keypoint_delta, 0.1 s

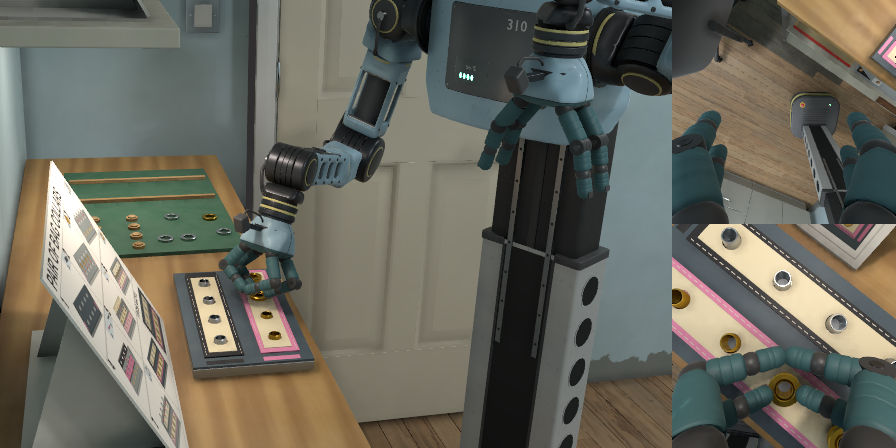R -105 604 1304, -25 90 -35, -81 0 58, 0, tips 19 -5 108, 19 8 108, -19 18 107, -19 -17 107. L 253 284 1007, 0 100 0, -72 0 70, 112, tips 19 66 131, 19 -66 131, -19 -66 131, -19 66 131. Base. Camera 1494, 2 34 94, 100 -5 0

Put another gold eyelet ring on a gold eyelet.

R500515500501499500501499500t500501499i500499499m500498500r500502501 L499500499500501501500500501 B500500500
